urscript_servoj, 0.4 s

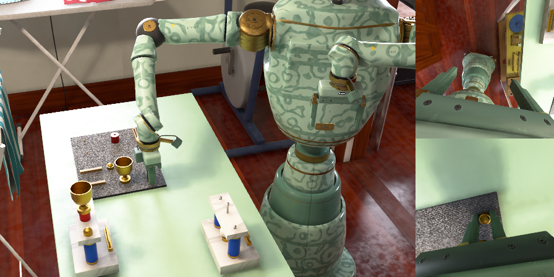R joints 66 92 -97 100 101 -64 -82, 303 -541 21, 0 0 -100, 94 34 0, 22. L joints 112 11 -92 108 139 -104 129, 349 -16 282, 0 0 -100, 0 -100 0, 110. Torso joints 373. Base. Camera 1662 -314 1139, -82 -3 -58, -5 100 1
servoj([1.1507, 1.5983, -1.6899, 1.7458, 1.7613, -1.1110, -1.4320]) # right
rq_move(205) # right
servoj([1.9546, 0.1954, -1.6031, 1.8922, 2.4208, -1.8204, 2.2557]) # left
rq_move(0) # left
set_torso([0.373])
set_base([0.000, 0.000, 0.0000])

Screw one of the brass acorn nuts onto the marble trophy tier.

servoj([1.2188, 1.6515, -1.5628, 1.8445, 1.8657, -1.3480, -1.4618]) # right
rq_move(255) # right
servoj([1.9534, 0.1961, -1.6033, 1.8908, 2.4205, -1.8208, 2.2538]) # left
set_base([0.000, 0.000, -0.0002])
